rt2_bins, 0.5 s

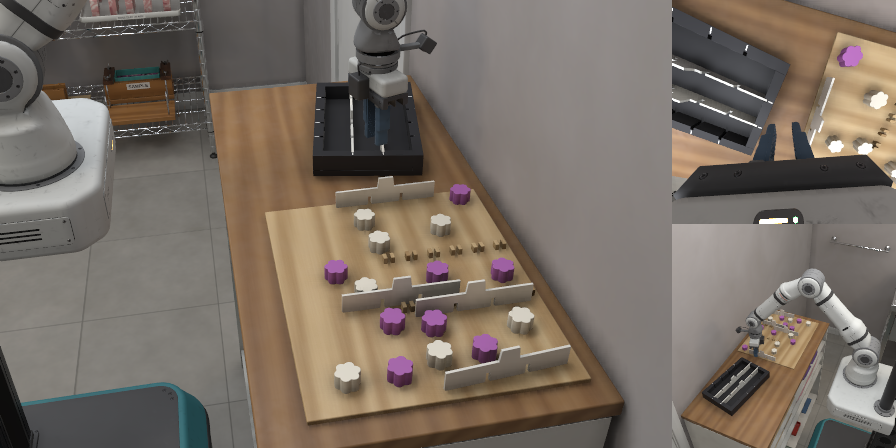R 608 34 102, 0 1 -100, 31 -95 -1, 22. Base. Camera 325 -1080 723, 15 80 -57, 98 -19 -1

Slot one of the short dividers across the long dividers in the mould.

0 129 82 115 128 129 73 204 128 128 128
